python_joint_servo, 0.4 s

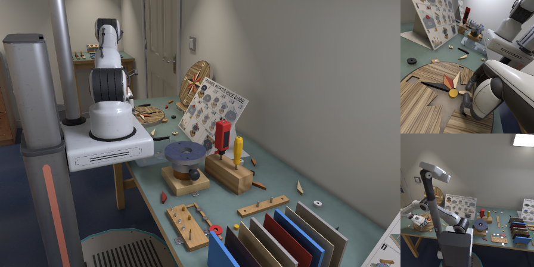R joints -77 59 70 -50 113 146, 258 495 847, 20 -10 -98, -14 -99 7, 1, tips 24 49 155, 26 80 157, 9 62 97, -14 58 87, -31 57 78. Torso joints 574. Base. Camera -112 -1015 1434, 43 80 -41, 89 -45 4
arm.servo_j([-1.351, 1.027, 1.215, -0.867, 1.975, 2.554])
arm.gripper.move(0.001)
arm.move_thumb(0.024, 0.049, 0.155)
arm.move_index(0.026, 0.080, 0.157)
arm.move_middle(0.009, 0.062, 0.097)
arm.move_ring(-0.014, 0.058, 0.087)
arm.move_little(-0.031, 0.057, 0.078)
torso.move(0.574)
base.move(0.000, 0.000, 0.000)

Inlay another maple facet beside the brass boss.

arm.servo_j([-1.352, 1.036, 1.213, -0.860, 1.964, 2.562])
arm.move_thumb(0.025, 0.051, 0.154)
arm.move_index(0.026, 0.077, 0.156)
arm.move_ring(-0.014, 0.058, 0.086)
arm.move_little(-0.030, 0.057, 0.078)
